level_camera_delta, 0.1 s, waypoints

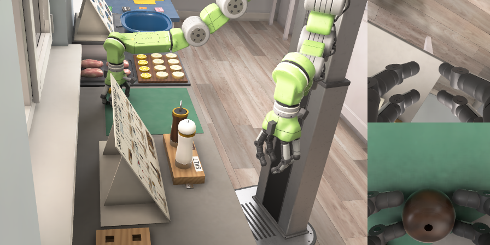R -206 884 1591, 0 100 0, -41 0 -91, 47, tips 19 -32 130, 18 32 131, -18 32 130, -18 -31 131. L 283 658 926, 0 100 0, 60 0 -80, 21, tips 18 18 147, 18 -18 147, -18 -18 146, -18 18 147. Base. Camera 887, 4 51 86, 100 -8 0

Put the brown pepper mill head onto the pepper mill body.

R500500500500499500494t500505500i500494500m500495500r500506500 L500500499500500500501t500501500i500500499m500501500r500500500 B500499500
